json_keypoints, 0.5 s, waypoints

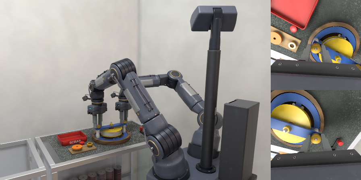R 501 17 91, 0 0 -100, 19 -98 0, 29. L 540 181 92, 0 0 -100, 19 -98 0, 29. Base. Camera -463 923 516, 68 -71 -18, -72 -70 1
{"right": {"points": [500.2, 17.3, 210.9, 496.2, 41.4, 90.9, 505.3, -6.4, 90.9]}, "left": {"points": [539.2, 180.3, 212.3, 544.4, 156.8, 92.2, 535.2, 204.6, 92.3]}, "base": [0.0, 0.0, 0.000]}

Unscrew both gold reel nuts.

{"right": {"points": [499.3, 17.0, 211.3, 490.3, 18.9, 91.3, 509.9, 15.2, 91.4]}, "left": {"points": [540.3, 180.3, 211.5, 549.9, 178.9, 91.5, 529.9, 182.4, 91.6]}}
